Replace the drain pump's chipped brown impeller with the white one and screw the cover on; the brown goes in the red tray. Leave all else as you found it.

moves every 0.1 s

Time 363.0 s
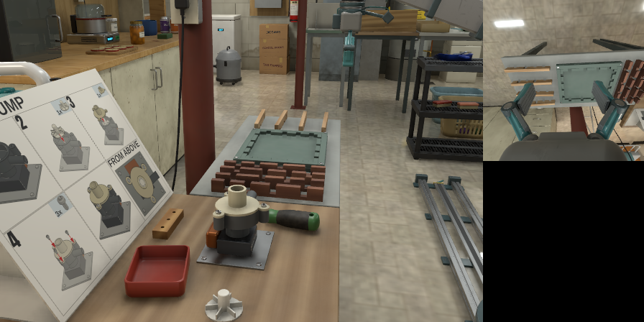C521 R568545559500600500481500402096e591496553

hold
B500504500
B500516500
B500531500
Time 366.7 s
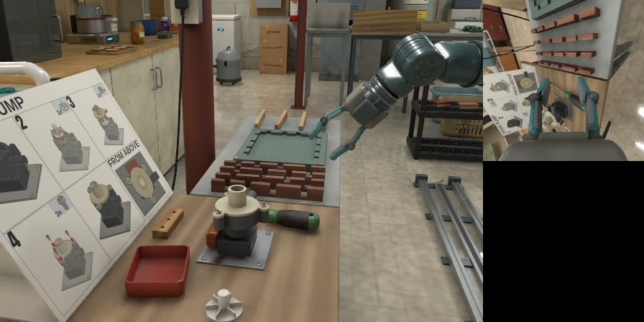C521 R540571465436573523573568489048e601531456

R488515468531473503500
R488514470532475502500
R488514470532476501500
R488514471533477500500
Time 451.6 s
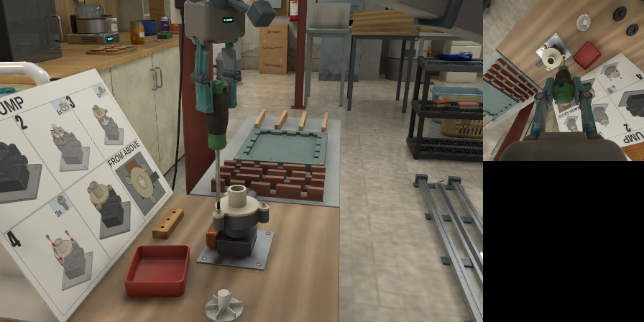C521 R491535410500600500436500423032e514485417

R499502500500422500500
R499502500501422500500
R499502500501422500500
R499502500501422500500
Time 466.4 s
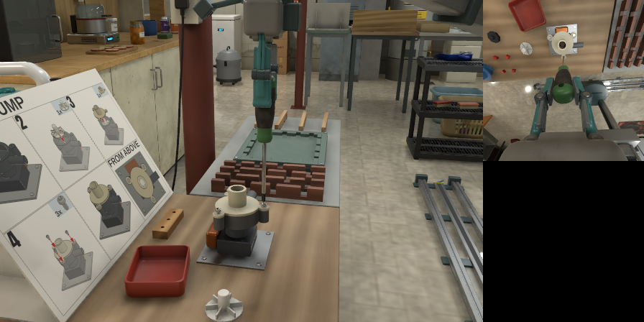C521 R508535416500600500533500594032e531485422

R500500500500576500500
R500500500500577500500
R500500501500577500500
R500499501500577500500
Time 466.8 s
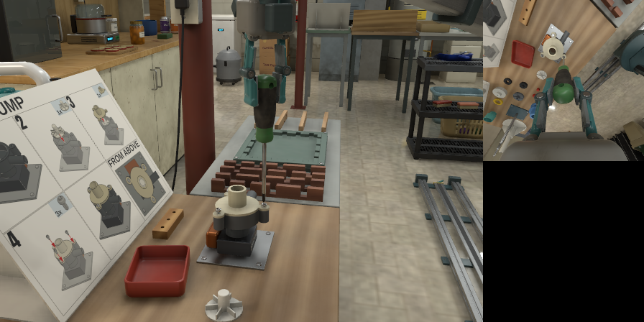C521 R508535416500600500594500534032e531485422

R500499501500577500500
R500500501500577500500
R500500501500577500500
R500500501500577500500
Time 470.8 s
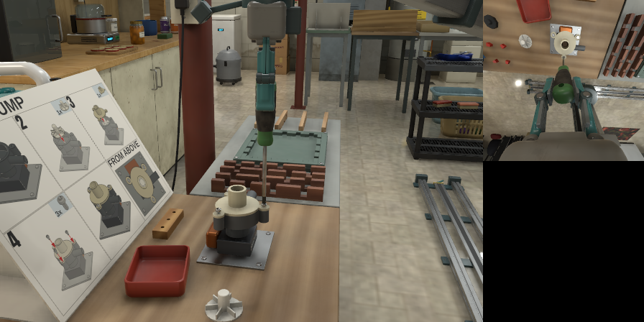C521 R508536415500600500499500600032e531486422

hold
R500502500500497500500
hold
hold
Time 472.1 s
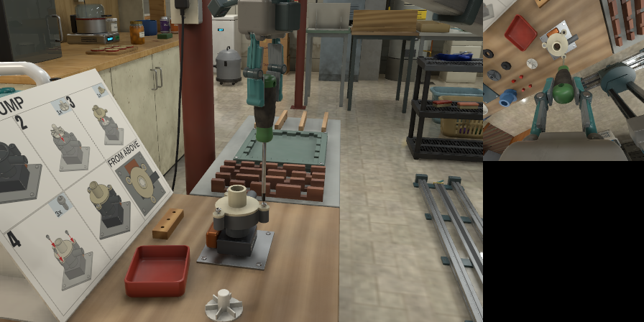C521 R508534415500600500570500571032e531485422

R499500501500577500500
R500500501500577500500
R500499501500577500500
R501499501500577500500
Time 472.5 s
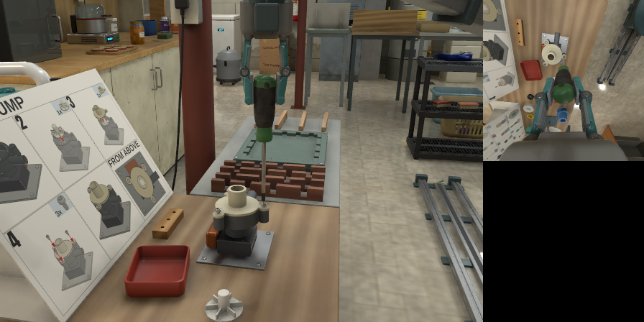C521 R508535416500600500599500490032e531485423

R500499501500577500500
R501500500500577500500
R501500500500576500500
R501500500500576500500
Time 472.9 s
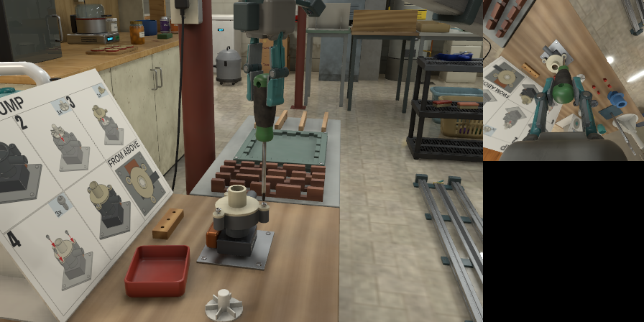C521 R508534416500600500554500416032e531485423

R501500500500577500500
R501500500500577500500
R501500500500577500500
R501500500500577500500
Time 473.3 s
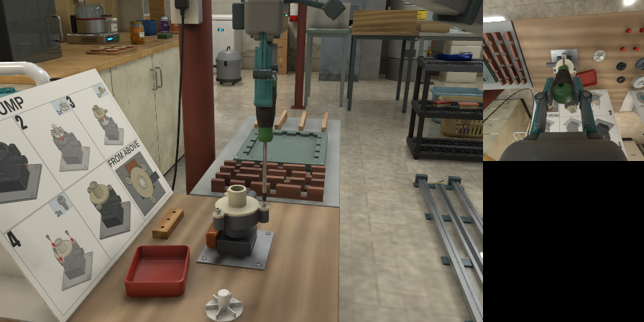C521 R508535416500600500469500405032e531485423

R500500500499577500500
R500499499499577500500
R500499499500577500500
R500500499500573500500
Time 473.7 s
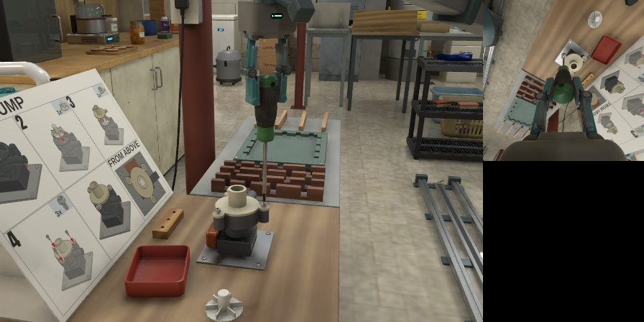C521 R508534416500600500406500465032e531485423

R500504500500552500500
R500507500500524500500
R500506500500485500500
R500503500500454500500
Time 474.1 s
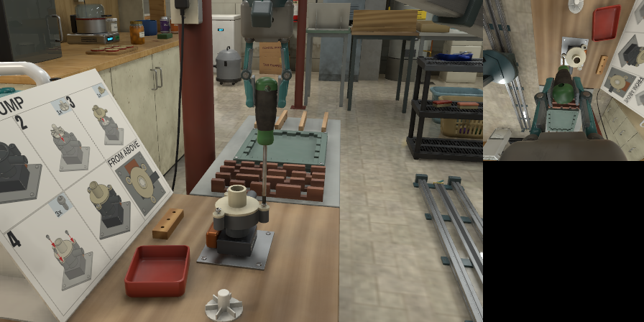C521 R509536416500600500400500503032e531486423

R500502501500433500500
R500502501500426500500
R500502501500423500500
R499502501500423500500
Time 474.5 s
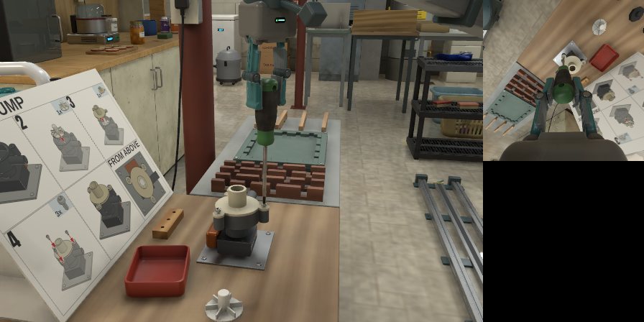C521 R509536416500600500428500430032e532486423

R499502500500423500500
R499502500500423500500
R499502500501423500500
R499502500501422500500
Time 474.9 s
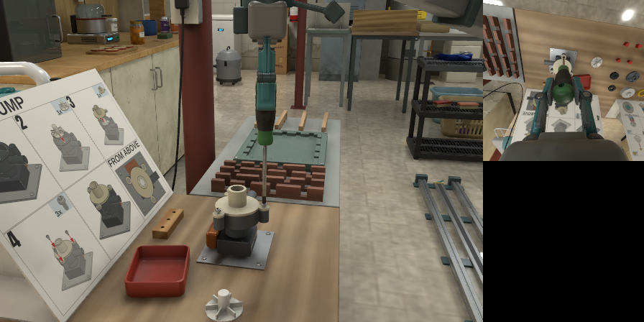C521 R508536416500600500509500400032e531486423

R499502500501422500500
R499502500500423500500
R499502500500423500500
R499502499500423500500
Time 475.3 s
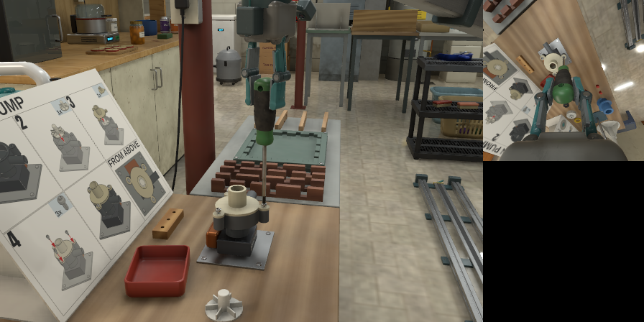C521 R508536416500600499583500445032e531486423

R499502499501423500500
R500502499501423500500
R500502499500423500500
R500502500500422500500
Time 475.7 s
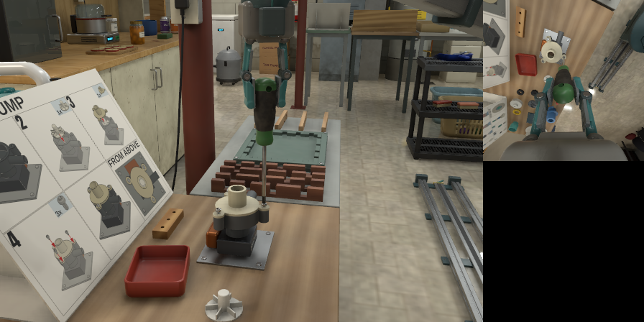C521 R508536416500600500595500530032e531486422

R500502500500422500500
R500502500500422500500
R501502500500423500500
R501502500500427500500
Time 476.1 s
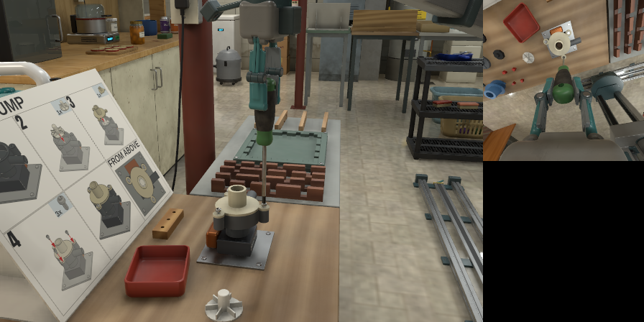C521 R508536416500600500536500593032e531486422

R501502500500448500500
R500502500500471500500
hold
hold
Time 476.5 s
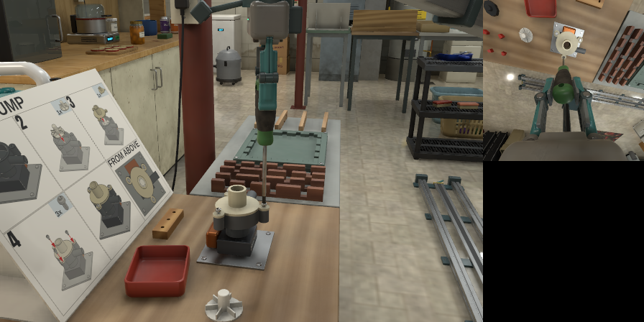C521 R508536416500600500491500600032e531486422

hold
hold
R500498500
R500495500500505500500
R500494500500525500500
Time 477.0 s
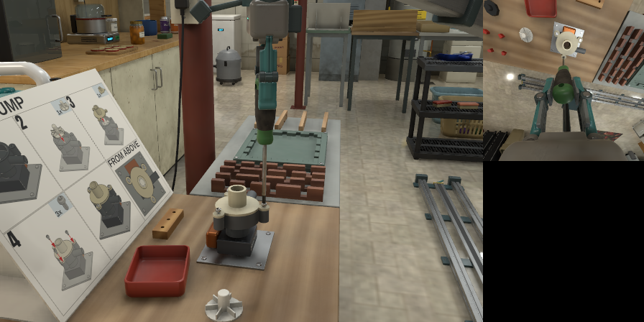C521 R508535415500600500493500600032e531486422

R499495500500549500500
R499498500500567500500
R499499500500574500500
R500500500500576500500
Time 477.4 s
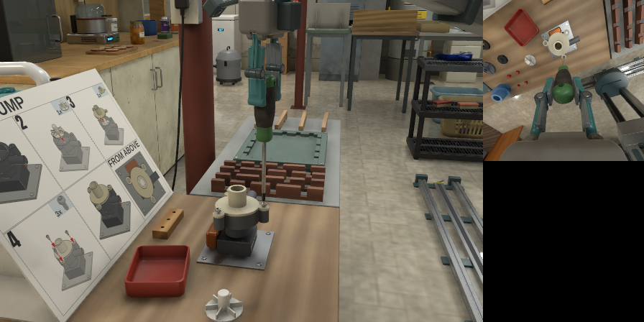C521 R508534415500600500562500578032e531485422

R500500501500577500500
R499500501500577500500
R499500501500577500500
R500499501500577500500
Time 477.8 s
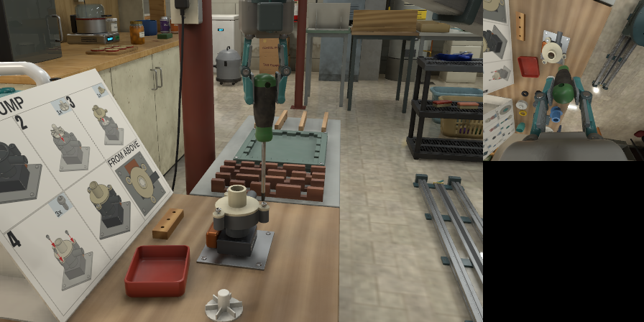C521 R508534416500600500600500501032e531485423

R500499501500577500500
R501499501500577500500
R501500501500577500500
R501500500500577500500
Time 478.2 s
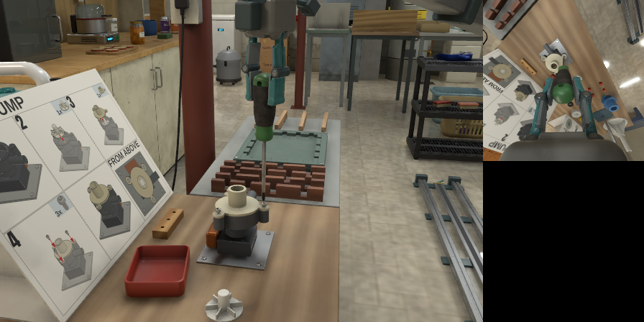C521 R508534416500600500563500423032e531485423

R501500500500576500500
R501500500500576500500
R501500500500577500500
R501500500499577500500
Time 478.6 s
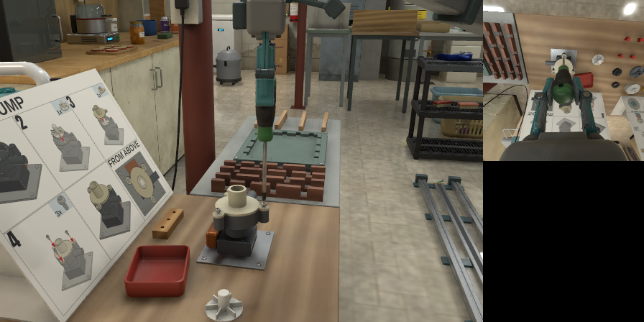C521 R508534416500600500480500402032e531485423

R501500500499577500500
R500500500500577500500
R500499499500577500500
R500499499500577500500
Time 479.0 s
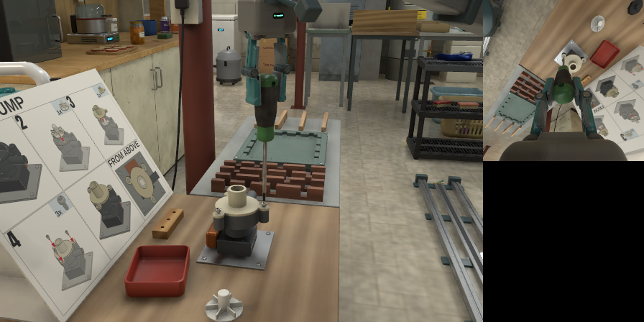C521 R508534416500600500411500454032e531485423

R501500499500573500500
R501503499500552500500
R500507500500524500500
R500507500500485500500
